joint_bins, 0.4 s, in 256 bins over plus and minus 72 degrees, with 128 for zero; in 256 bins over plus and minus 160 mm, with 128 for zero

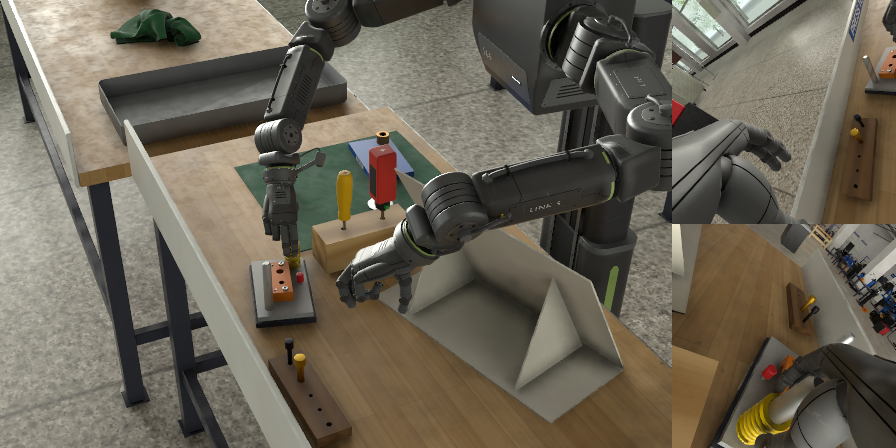R joints 70 26 -107 75 109 -28 -42, 522 -29 69, -3 4 -100, 29 96 3, 38, tips 13 14 105, 20 64 106, 6 64 106, -9 34 52, -19 34 47. L joints 104 79 -111 84 116 -52 -38, 524 447 295, -1 0 -100, -83 56 0, 56, tips 12 -5 105, 20 -74 106, 5 -74 106, -8 -34 56, -18 -33 50. Torso joints 897. Base. Camera 873 1370 1093, -25 -79 -56, -95 31 -1

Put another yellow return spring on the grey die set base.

132 130 127 132 126 127 133 120 128 128 128 128 128 128 128 128 128 128 128 130 128 128 129 128 128 128 128 128 128 128 179 128 128 128 128 128 128 128 128 128 128 128 128 128 128 128 128 128 128 128
